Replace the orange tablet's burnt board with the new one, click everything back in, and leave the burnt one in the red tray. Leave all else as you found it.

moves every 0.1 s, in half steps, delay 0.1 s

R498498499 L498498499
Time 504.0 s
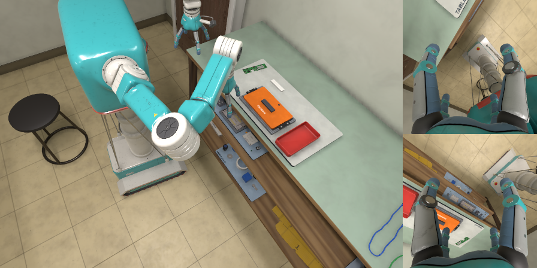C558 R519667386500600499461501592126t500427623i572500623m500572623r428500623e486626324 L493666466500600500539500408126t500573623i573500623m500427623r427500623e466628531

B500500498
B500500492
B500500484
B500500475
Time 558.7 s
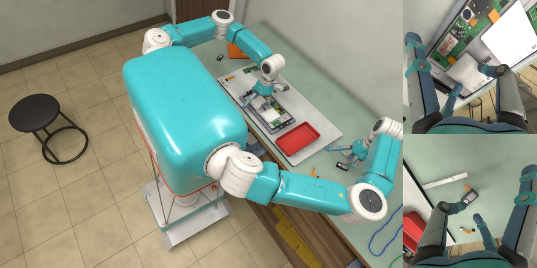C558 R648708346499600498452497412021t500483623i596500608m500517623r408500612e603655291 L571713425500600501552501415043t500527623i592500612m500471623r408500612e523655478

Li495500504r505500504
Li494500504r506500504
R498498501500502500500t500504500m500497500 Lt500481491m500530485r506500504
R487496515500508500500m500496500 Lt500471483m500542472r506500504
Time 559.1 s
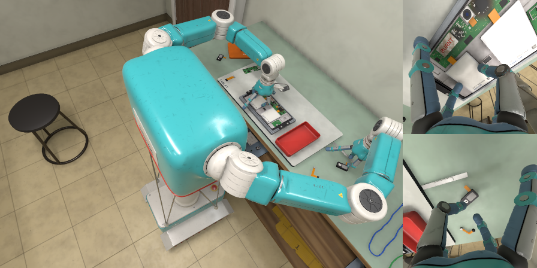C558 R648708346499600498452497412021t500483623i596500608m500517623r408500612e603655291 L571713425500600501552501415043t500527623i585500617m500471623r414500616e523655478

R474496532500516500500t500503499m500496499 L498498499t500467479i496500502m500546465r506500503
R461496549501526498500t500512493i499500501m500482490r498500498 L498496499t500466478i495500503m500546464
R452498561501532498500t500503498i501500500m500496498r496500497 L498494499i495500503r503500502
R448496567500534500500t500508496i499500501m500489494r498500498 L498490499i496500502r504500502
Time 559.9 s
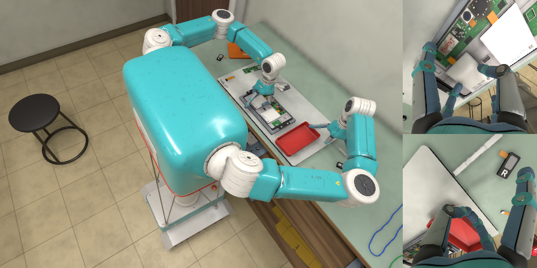C558 R631708369499600498421498439000t500495619i592500611m500503617r412500615e605657302 L571711425500600501552501415043t500527623i577500621m500471623r423500622e523654478

R448498567498536499500 L485474523
R448498567500534500500t500497501 L473480546
R449496565501534498500r497500497 L458492569
R449496565501534498500r497500497 L450498582
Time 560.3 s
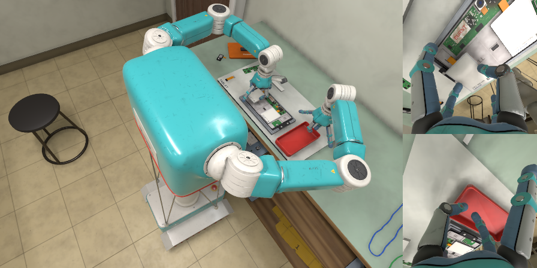C558 R620708384499600497408498461013t500486623i596500608m500513623r406500611e605659314 L566707432500600501552501415043t500527623i575500621m500470624r425500622e519652483

R448498567500534500500 L449498586
R449498565500534500500 L449496586
R449498565500534500500e480512565 L447496585
R449496565500534500500 L447498585
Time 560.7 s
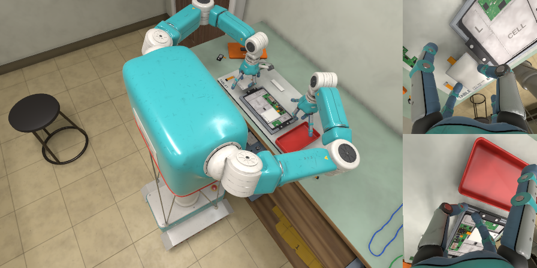C558 R609708398499600497401499486014t500486623i596500608m500513623r407500611e602660327 L555707451500600501552501415043t500527623i575500621m500470624r425500621e503651497

R449496565500536500500 L449498586
R451498565499534498500 L449498586
R452498561499532498500 L449496586
R461496549501526498500 L447498585
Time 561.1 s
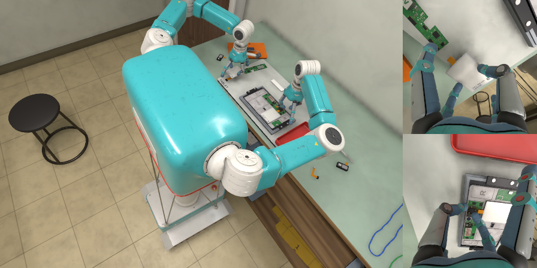C558 R598708413499600496401500512014t500486623i596500608m500513623r407500611e597662341 L544707470500600501552501415043t500527623i575500621m500470624r425500621e485647506

R474496532500518500500 L453502580
R485496517500510500500 L465518559
R495498505 L478536535
L489544516
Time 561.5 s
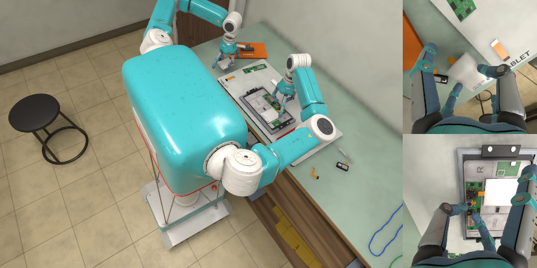C558 R593708419500600496403500524014t500486623i596500608m500513623r407500611e592661349 L535710485500600501552501415043t500527623i575500621m500470624r425500621e469645509

L496542505
L498532499
L499518498
L499506498
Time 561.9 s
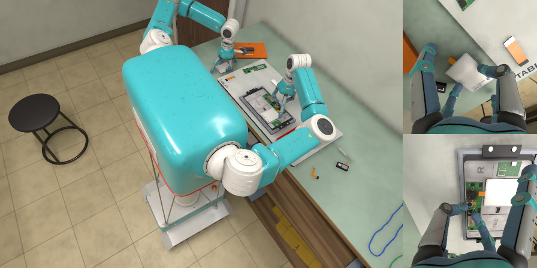C558 R594708419500600496403500524014t500486623i596500608m500513623r407500611e592661349 L534719487499600501552501415043t500527623i575500621m500470624r425500621e468649509

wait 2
L498498499t500467479m500547464r499500500
L498496499t500475486i505500498m500539476r495500498
R499500498 Lt500492497i512500494m500517493r486500493
R499504498 L500494500t500505500i517500490m500498499r483500490
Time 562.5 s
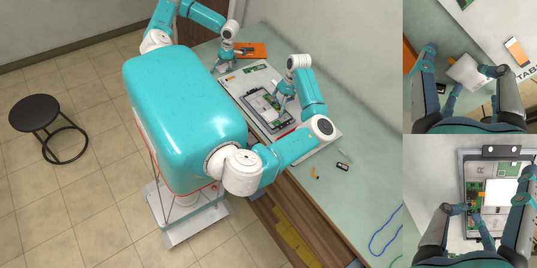C558 R594708419500600497403500524014t500486623i596500608m500513623r407500611e592661349 L534719487499600501552501415043t500527623i576500621m500470624r423500621e468649509

R501508498 L501492498t500508501m500495500r487500491
R501508498 L499492498t500508501i509500493m500493500r492500493
R499506498 L498492499t500504500i506500495m500495500r495500495
R498504499 L498486499m500499500r496500497
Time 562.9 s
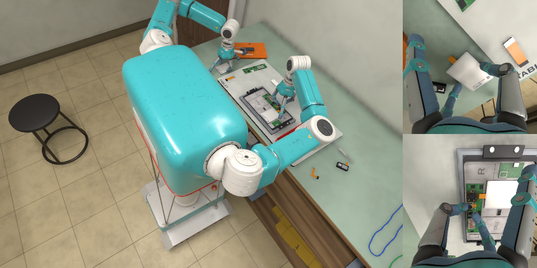C558 R594710419499600496403500524014t500486623i596500608m500513623r407500611e592662349 L535719487499600501552501415053t500534623i592500612m500467623r407500611e468649509

R500504500 L500470500t500499500
R498504499 L500454500
R498504499 L498450499
R498504499t500504500m500496500 L498458499
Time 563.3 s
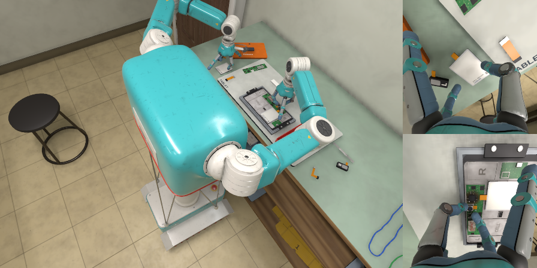C558 R594712419499600497403500524014t500486623i596500608m500513623r407500611e592663349 L535713487500600501552501415055t500534623i596500609m500466623r403500608e467646509

R499502498t500505500m500495500 L498474499
R499500498t500505500m500495500
Rt500505500m500495500
R500500500t500505500m500495500
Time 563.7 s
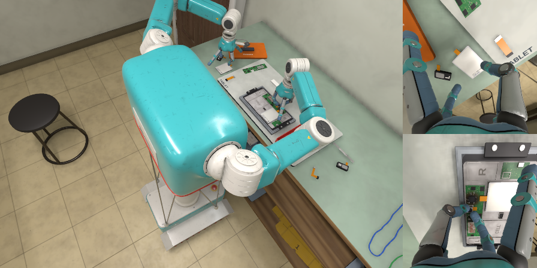C558 R594713419499600497403500524006t500491623i596500608m500510623r407500611e592663349 L535707487500600501552501415054t500534623i596500609m500466623r403500608e467644509

Rt500505500m500494500
Rt500506496i499500501m500489494r497500497
Rt500517487i497500503m500474480r499500499
Rt500526477i495500504m500464464r502500501
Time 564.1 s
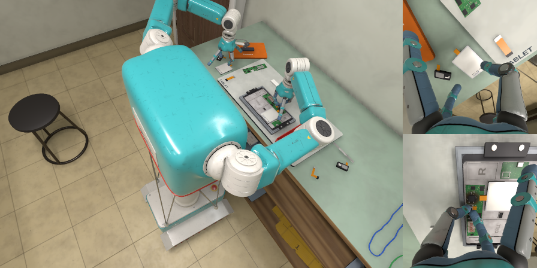C558 R594713419499600497403500524002t500493624i596500609m500508625r407500611e592663349 L534707487500600501552501415054t500534623i596500609m500466623r403500608e467644509

R501502498t500529475i494500505m500462460r504500503
Ri495500504r504500503
Ri495500504r503500502
R501500498i495500504
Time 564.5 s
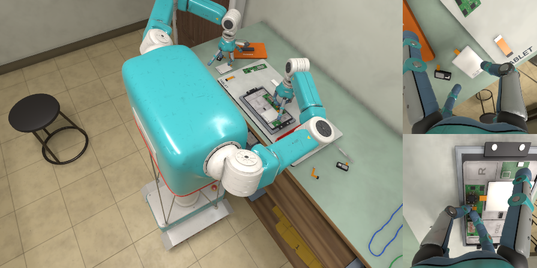C558 R594713419499600497403500524002t500493623i590500613m500508624r413500616e592663349 L534707487500600501552501415054t500534623i596500609m500466623r403500608e467644509

R501498498i495500503
R501496498
R501494498
R501492498i496500502r498500499
R501488498i495500503
R501486498
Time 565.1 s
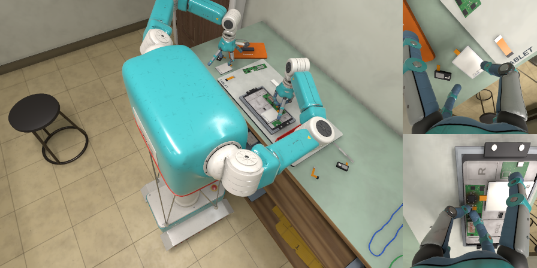C558 R594713419499600497403500524002t500493623i583500618m500508624r417500619e592663349 L535707487500600501552501415054t500534623i596500609m500466623r403500608e467644509

R500482500i496500502 L499496498
R498486499
R496486501
R498490499t500528476i498500501
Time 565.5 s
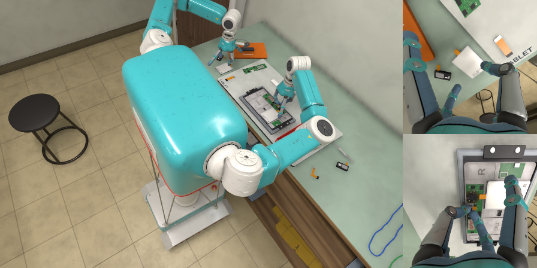C558 R594710419500600496403500524002t500493623i578500621m500508624r416500618e593662349 L535707487500600501552501415054t500534623i596500609m500466623r403500608e467644509

R498494499
hold
hold
R511490491500492500500t500525480i499500500m500464467 L513498477
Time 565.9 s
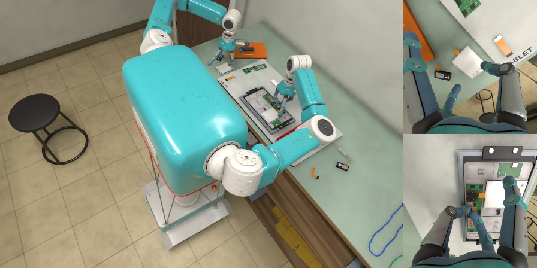C558 R594709419500600496403500524002t500493623i576500622m500508624r416500618e593661349 L535707487500600501552501415054t500534623i596500609m500466623r403500608e467644509

R525484478501482498500t500523483m500467471 L526498451e543508495
R543486464502474499500t500521485m500469474 L541496428e567510490
R554494457502466501500t500519486m500471476 L549496414
R558498454500462500500t500518487m500472478 L550498408
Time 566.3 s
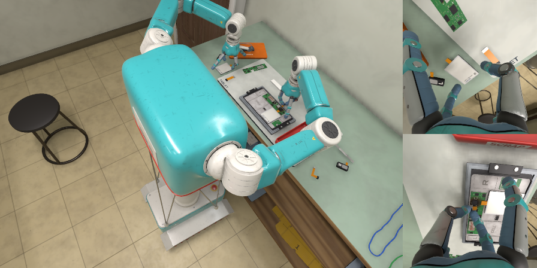C558 R599707415501600497401501512002t500493623i575500622m500508624r416500618e596660344 L540707477500600501552501415054t500534623i596500609m500466623r403500608e475645508

R560496455500462500500t500518488m500473479 L552496411
R559498452500464500500t500517488m500474480 L550496408
R559498452500464500500t500517489m500474481 L550496408
R559498452500462500500t500516489m500475481 L550498408
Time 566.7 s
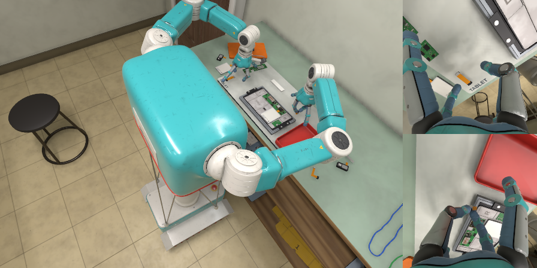C558 R613707405501600498401500484002t500493623i575500622m500509624r416500618e600659335 L552707458499600501552501415054t500534623i596500609m500466623r403500608e495650501

R559496452500462500500 L550498408
R559496452501462498500m500475482 L550496408
R558496454501462498500t500516490 L552496409
R558498454500464500500 L552498409
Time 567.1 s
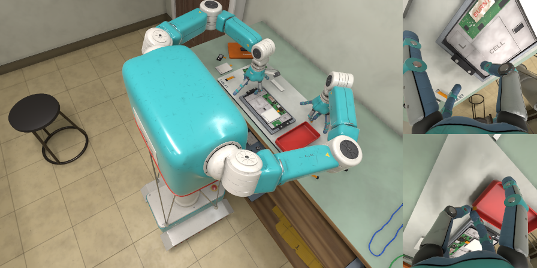C558 R626707394501600498410500457002t500493623i575500622m500509624r416500618e603657327 L563707437499600501552501415054t500534623i596500609m500466623r403500608e514652489

R558498454500464500500 L550498408
R554502457501464498500 L550496410
R546510463501468498500 L547496413
R527528478501480498500 L538498430
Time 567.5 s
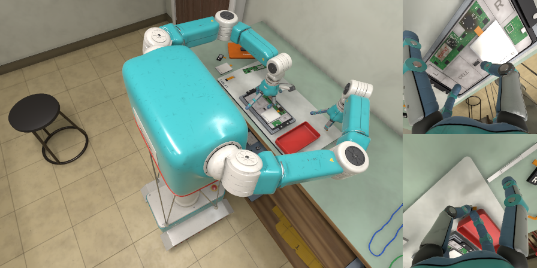C558 R639708384502600499425500434002t500493623i575500622m500509624r416500618e604655321 L575707418499600501552501415054t500534623i596500609m500466623r403500608e528653471

R511542491 L526498451
R501536498 L513496477
R498520499 L502496492
R498508499
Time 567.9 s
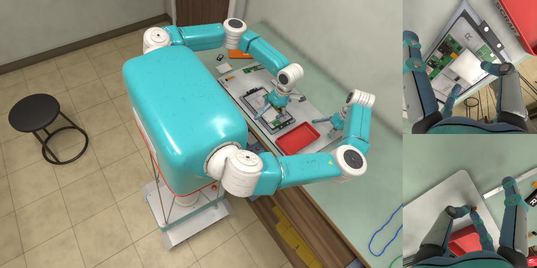C558 R643715381502600499431501428002t500493623i575500622m500509624r416500618e604659320 L582707406499600501552501415054t500534623i596500609m500466623r403500608e534652460

hold
hold
hold
hold
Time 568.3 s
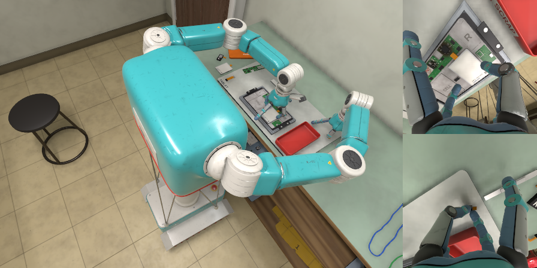C558 R643717381502600499431501428002t500493623i575500622m500509624r416500618e604659321 L582707406499600501552501415054t500534623i596500609m500466623r403500608e534652460

Rt500514491i502500499m500478484r499500499 L498498499
Rt500506495i510500495m500488491r496500497
Rt500497499i515500491m500500497r490500492
R498496499t500494500i514500491m500505499
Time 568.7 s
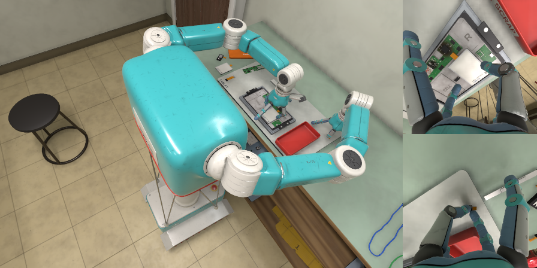C558 R643717381502600499431501428003t500492623i581500619m500508623r416500618e604659321 L582707406499600501552501415054t500534623i596500609m500466623r403500608e534652460

Rt500494501i511500492m500506501r492500494
Rt500496501i507500494
Rt500499500i505500496r496500497 L498500499
Rm500501500r497500497 L500504500
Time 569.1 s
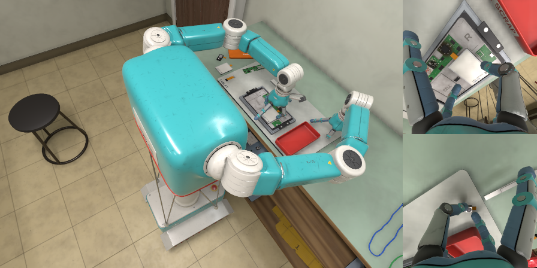C558 R643717381502600499431501428014t500486623i594500610m500513623r408500612e604659321 L582707406499600501552501415054t500534623i596500609m500466623r403500608e534652460

R498494499r497500497 L500508500
R498492499r497500497 L498510499
R498490499r498500498 L499510498499502498500
R498490499 L499508498
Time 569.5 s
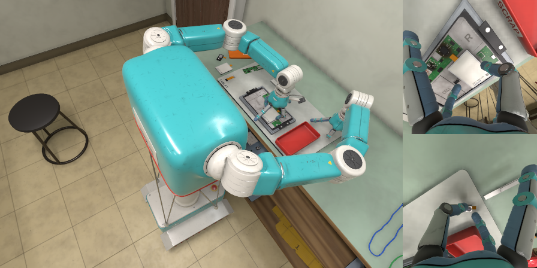C558 R643716381502600499431501428014t500487623i596500608m500514623r408500612e604659321 L582710406500600501552501415054t500534623i596500609m500466623r403500608e534654460

R500482500 L498506499500500500500
R500470500r495500496 L498504499
R498464499 L498504499
R498466499r495500495 L498504499
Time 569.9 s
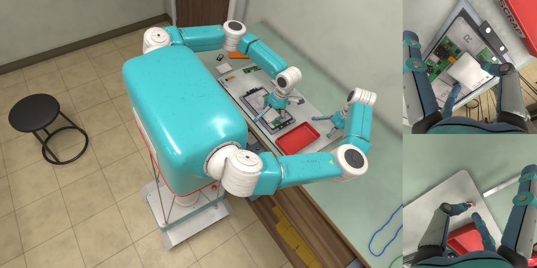C558 R643712382502600499431501428014t500487623i596500608m500514623r407500612e604657320 L582712406500600500552500414054t500534623i596500609m500466623r403500608e534655460

R499476498r497500497 L498502499t500495500m500505500
R499488498 L498502499
R498494499r497500497 Lt500495500m500505500
L498500499t500495500m500505500
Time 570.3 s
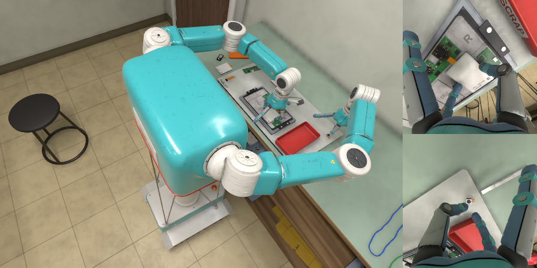C558 R643708381502600499431501428014t500487623i596500608m500514623r406500610e604655320 L582713406500600500552500414047t500530623i596500609m500469623r403500608e534655460

Lt500498500m500502500
Lt500492497i498500502m500512496r502500501
Lt500486495i496500503m500521492r504500504
Lt500483493i495500504m500525489r505500504
Li495500504r505500504
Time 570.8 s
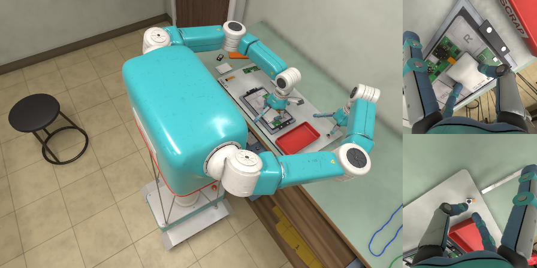C558 R643708381502600499431501428014t500487623i596500608m500514623r406500610e604655320 L582713406500600500552500414043t500527623i594500610m500471623r406500610e534655460

Li495500504r505500504
Li495500504r505500504
Lt500475487i494500504m500536479r506500504
L499498498t500466479i494500504m500546466r506500504
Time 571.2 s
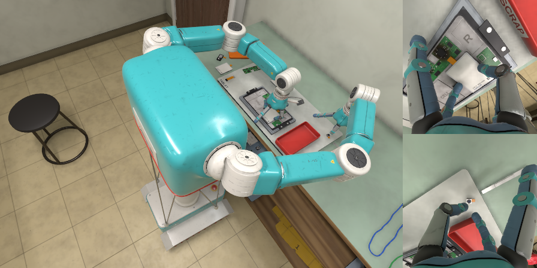C558 R643708381502600499431501428014t500487623i596500608m500514623r406500610e604655320 L582713406500600500552500414043t500527623i588500615m500471623r411500615e534655460

Lt500465478i494500503m500547465
L498494499i494500503m500547464r505500503
L498492499i494500503
L500490500i495500503
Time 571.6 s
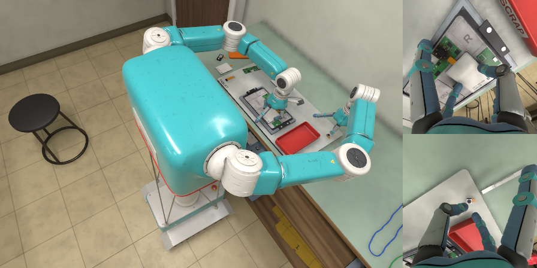C558 R643708382502600499431501428014t500487623i596500608m500514623r406500610e604655320 L582712406500600500552500414043t500527623i581500619m500471623r417500619e534655460

L501486498
L499482498i497500501r502500501
L494480507
L489474518500498500500
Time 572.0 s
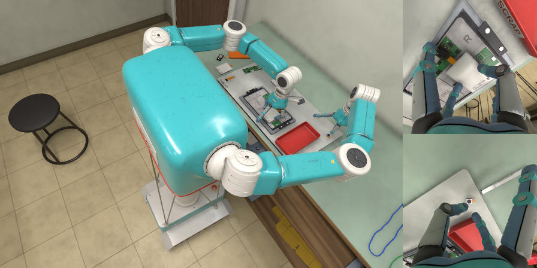C558 R643708381502600499431501428014t500487623i596500608m500514623r406500610e604655320 L582711406500600500552500414043t500527623i576500622m500471623r420500620e534654460

R492498506499496502500t500491500m500508500 L477476539500494500500
R479496515498488501500 L459486565500490500500
R466496526498478499500 L447496585500488500500
R455496535500470500500t500498500 L443498592500488500500
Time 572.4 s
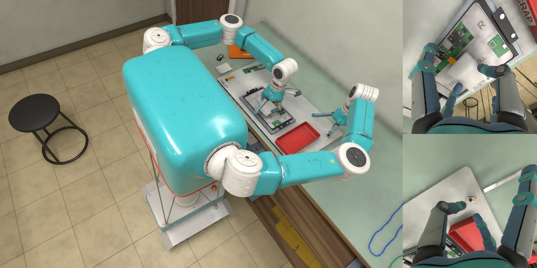C558 R641708383501600498434500425025t500480623i596500608m500518623r406500610e604655321 L577707415500600500555500417043t500527623i575500622m500471623r421500621e529652469

R449498540500466500500 L443498592500488500500
R446498543500466500500 L443498592499486502500
R446496543500466500500 L443498592499486502500
R447496541499466502500 L445496593500488500500
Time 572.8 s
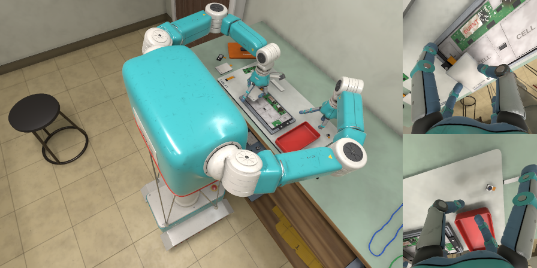C558 R631708392502600498454499411030t500478623i596500608m500521623r406500610e603655325 L565707435500600500563500422043t500527623i575500622m500471623r421500621e515652488

R448496539499466502500e491508531 L445496593502488501500
R447498541500466500500 L443498592501488502500
R447498541500466500500 L443498592499488502500
R447496541498466499500 L445496593500486500500
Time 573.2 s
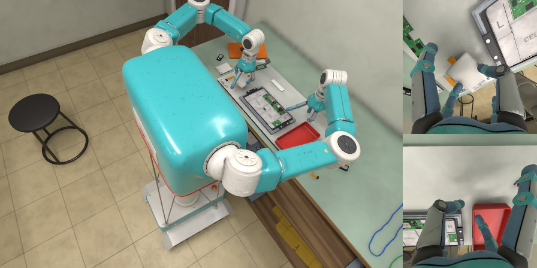C558 R620708401502600498479499402030t500478623i596500608m500522623r406500610e602656332 L552707456500600500570500429043t500527623i575500622m500471623r421500621e496650501

R447496541498466501500 L446496591500486500500
R447498541499466502500 L444498590500488500500
R449498542500466500500 L445498593502488501500
R447496541500466500500 L445496593502488501500
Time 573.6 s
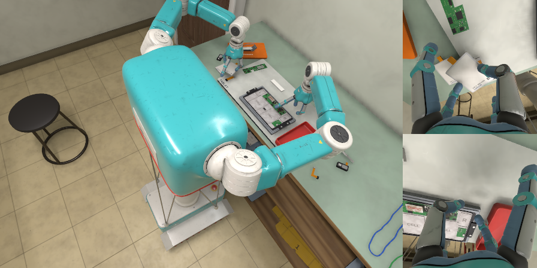C558 R608708410501600498505497400030t500478623i596500609m500522623r406500610e599656340 L540707476500600500577500436043t500527623i575500622m500471623r421500621e476647508

R447496541499466502500 L443496592500486500500
R447498541499466502500 L443498592500486500500
R449498542500468500500 L445498593500488500500
R449496540500468500500 L445498593502488501500e446472493
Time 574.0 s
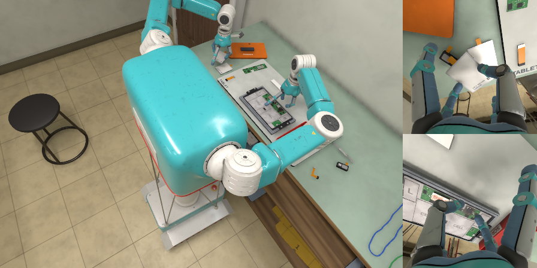C558 R597708420501600497531497405030t500478623i596500609m500522623r406500610e594655349 L528707497500600500583500444043t500527623i575500622m500471623r421500621e458642509

R455496535500472500500 L451506580502488501500
R466498526500478500500 L462522560500492500500
R479498515502486501500 L475540537500496500500
R492498506 L489548516
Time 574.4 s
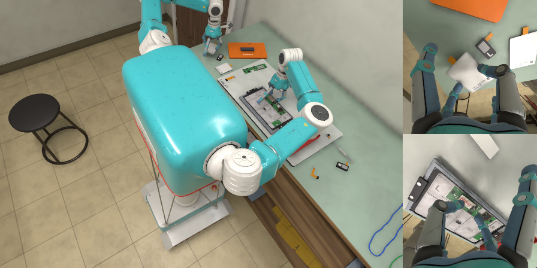C558 R587708428501600497550497413030t500478623i596500609m500522623r406500610e589655357 L518710514499600500587501451043t500527623i575500622m500471623r421500621e448638508

L498542501
L501528498
L499514498
L498502499500498500500
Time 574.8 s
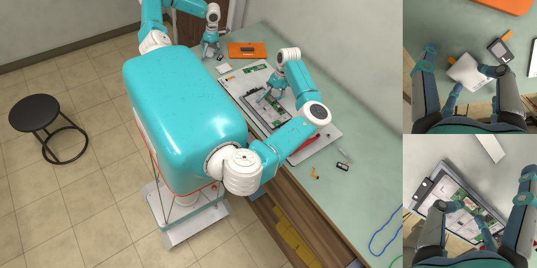C558 R587708428501600498552498415030t500478623i596500609m500522623r406500610e588655357 L517719516499600501587501451043t500527623i575500622m500471623r421500621e449642508

hold
hold
L498498499t500468481i502500499m500544469
Lt500482491i509500496m500529485r493500495
R499500502 L498496499t500500499i516500491m500505498r489500493
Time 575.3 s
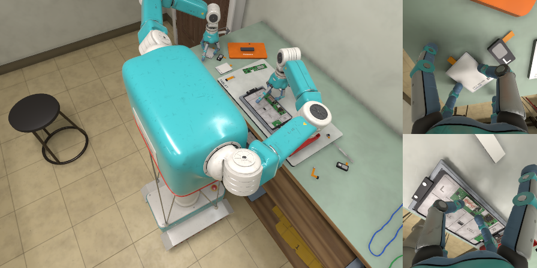C558 R587708428501600498552498414030t500478623i596500608m500522623r406500610e588655357 L517719516499600500588501452043t500527623i576500621m500471623r421500620e449642508

R499504502 L499494498t500507500i515500491m500495500r489500493
R498508499 Lt500507501i511500492r489500492
R498508499 L500492500t500506501i508500494r492500494
R498506499 L500490500t500502500
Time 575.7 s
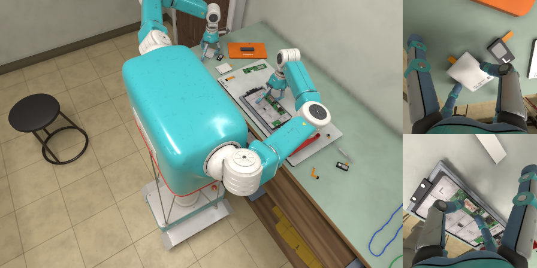C558 R587710429501600498552498414030t500478623i596500609m500522623r406500610e588655358 L517719516499600500588501452052t500533623i592500612m500468623r408500612e449642508

R498504499 L498486499m500499500
R498504499 L498470499
R498504499 L498454499
R500504500 L499452498
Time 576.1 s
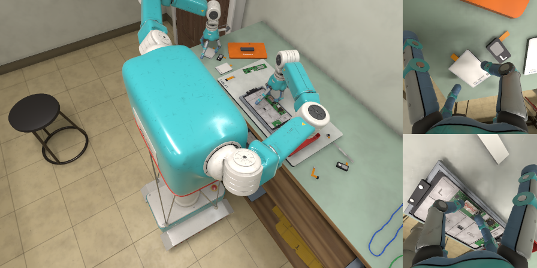C558 R587712429501600498552498414030t500478623i596500609m500522623r406500610e588656358 L517714517499600501588501452055t500534623i596500609m500466623r404500609e448640508

R500504500t500504500m500496500r498500498 L499460498
R498502499t500505500m500495500 L500474500
R499500498t500505500m500495500
R499500498t500505500m500495500
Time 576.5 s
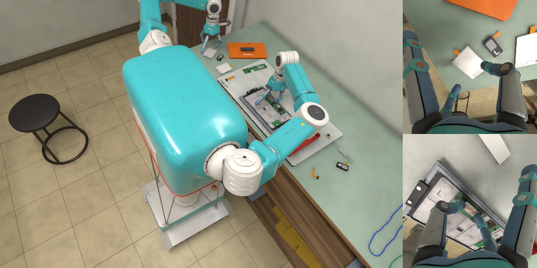C558 R587713429501600498552498415023t500482623i596500609m500518623r406500611e587657358 L517708516499600500588501452055t500534623i596500609m500466623r404500609e447637507

Rt500501500m500498499
Rt500505497i498500502m500490495r499500499
Rt500511494i496500504m500482490r501500501
R498500499t500515491i495500504m500477486r504500503
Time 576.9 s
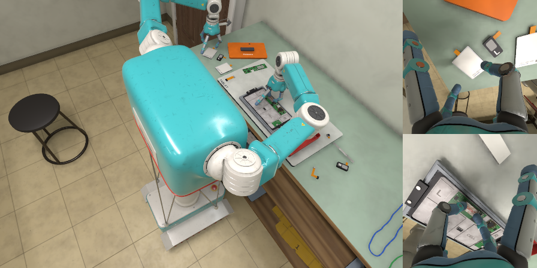C558 R587713429501600498552498414020t500484623i595500609m500517623r407500611e588657358 L517708516499600500588501452055t500534623i596500609m500466623r404500609e447637507

Rt500515492i495500504r505500504
Ri495500504r505500504
Ri495500504r506500504
Rt500518489i494500504m500473482r503500502 L501498498500502500500t500496500m500504500
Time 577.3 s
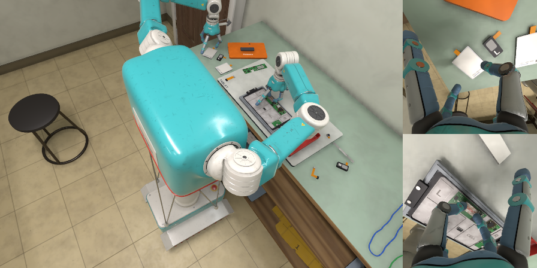C558 R587713429501600498552498414020t500484623i590500614m500517623r412500615e588657358 L517708516499600500588501452055t500534623i596500609m500466623r404500609e447637508

R498498499t500527480i496500503m500461467 L508498494500510500500t500488500m500512500
R498496499t500531476i497500502m500458460r503500501 L519496491500520500500
R498494499t500531475i497500502m500458459r503500502 L528496487500528500500t500492498i499500501m500513496r501500501
R498492499i499500501r504500502 L533496484500534500500t500498500i500500499m500503500r500500499
